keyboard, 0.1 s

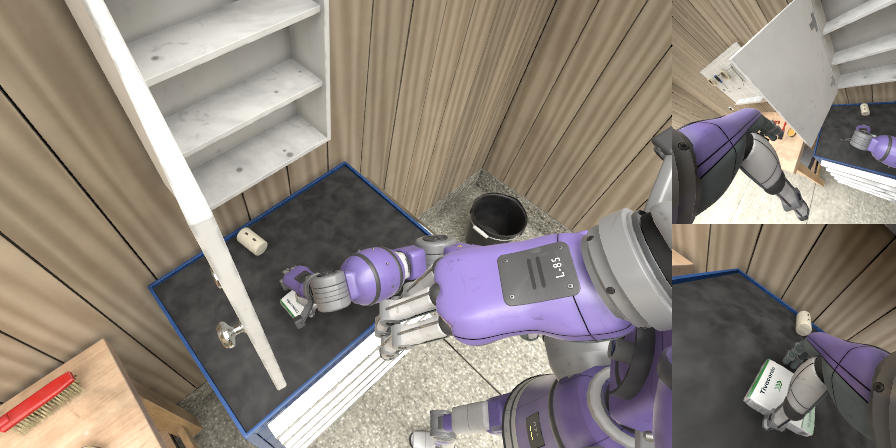R -90 918 406, -1 100 -1, -65 0 76, 82, tips 15 -1 125, 21 96 125, 4 97 125, -12 96 122. L 106 330 123, 0 100 0, 100 0 -8, 96, tips 15 12 123, 21 -106 124, 4 -106 125, -13 -107 122. Camera 1909, 0 82 57, 100 0 0

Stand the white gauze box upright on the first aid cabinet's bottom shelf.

R> f2 x8 thumb 0 -5 -1 index 0 -3 -1 middle 0 -3 0 ring 0 -1 0
